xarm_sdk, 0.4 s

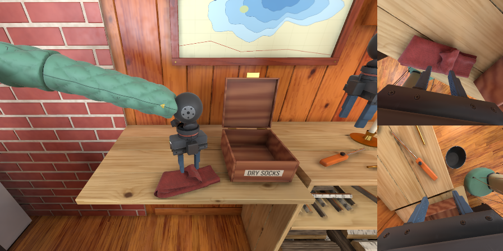R 570 -530 213, 0 0 -100, -98 19 0, 59. L 551 -24 51, -8 -2 -100, 28 -96 0, 41. Head -2 29. Camera 151 -7 434, 87 -3 -49, -4 -100 0
right.set_servo_cartesian([569.9, -530.0, 213.0, 179.9, 0.0, -101.0])
right.set_gripper_position(455)
left.set_servo_cartesian([551.3, -24.3, 51.0, -179.9, 5.0, 16.5])
left.set_gripper_position(319)
head.move(-2.3, 28.7)

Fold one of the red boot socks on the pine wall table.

right.set_servo_cartesian([570.6, -531.6, 211.7, 179.9, 0.1, -101.0])
left.set_servo_cartesian([565.7, -81.5, 55.7, -176.3, 7.2, 17.1])
left.set_gripper_position(379)
